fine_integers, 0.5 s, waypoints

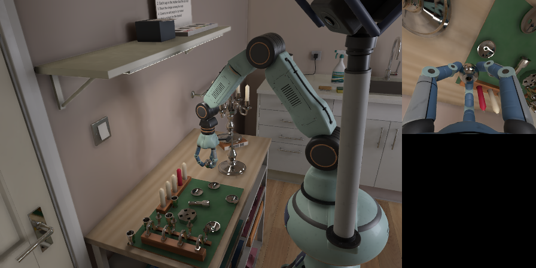R 450 -96 103, 0 3 -100, 10 99 3, 32, tips 0 -23 146, 20 12 146, -22 13 146. Base. Camera 34 921 775, 36 -83 -43, -92 -38 -4
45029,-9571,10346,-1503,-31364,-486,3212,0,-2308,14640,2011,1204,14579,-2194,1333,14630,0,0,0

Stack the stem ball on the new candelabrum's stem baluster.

41620,-17692,19623,-1529,-31389,-54,1779,0,-1100,14115,567,437,13926,-521,417,13846,4,-6,-2
